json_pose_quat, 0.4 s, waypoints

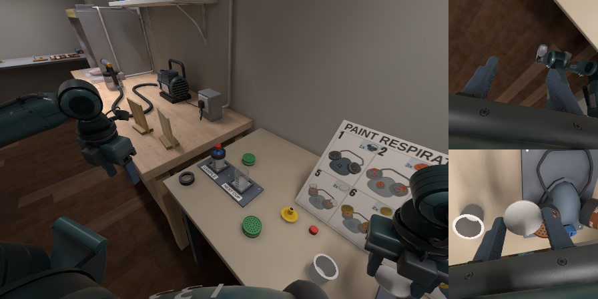R 323 -213 970, -8 -20 -98, -23 -95 21, 50. L 292 400 1017, 1 0 -100, 4 -100 0, 66. Base. Head 23 38. Camera 109 34 1352, 72 31 -62, 39 -92 0
{"right": {"position": [0.323, -0.213, 0.970], "rotation": [0.103, 0.987, -0.119, -0.029], "gripper": 0.050}, "left": {"position": [0.292, 0.400, 1.017], "rotation": [0.002, -1.000, -0.021, -0.007], "gripper": 0.066}, "base": [0.000, 0.000, 0.000], "head": [0.401, 0.672]}

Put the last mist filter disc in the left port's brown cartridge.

{"right": {"position": [0.272, -0.233, 0.952], "rotation": [0.183, 0.974, -0.117, -0.057], "gripper": 0.047}}
